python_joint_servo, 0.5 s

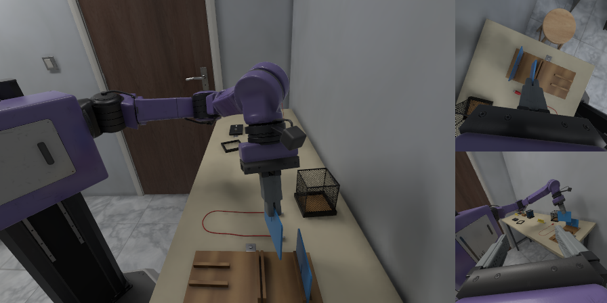R joints 149 104 43 132 2 -68 133, 352 -173 301, 2 100 -7, 100 -3 -4, 94. L joints 80 54 117 88 53 107 -46, 598 274 162, 25 -24 -94, -69 -73 1, 2. Torso joints 663. Base. Camera 749 7 444, -60 65 -47, 76 64 -9
right.servo_j([2.595, 1.816, 0.754, 2.306, 0.031, -1.194, 2.323])
right.gripper.move(0.094)
left.servo_j([1.390, 0.949, 2.040, 1.541, 0.932, 1.873, -0.795])
left.gripper.move(0.002)
torso.move(0.663)
base.move(0.000, 0.000, 0.000)

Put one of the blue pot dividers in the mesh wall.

right.servo_j([2.588, 1.823, 0.745, 2.309, 0.023, -1.194, 2.312])
left.servo_j([1.474, 1.094, 2.057, 1.396, 0.822, 1.969, -0.697])
left.gripper.move(0.003)
torso.move(0.668)
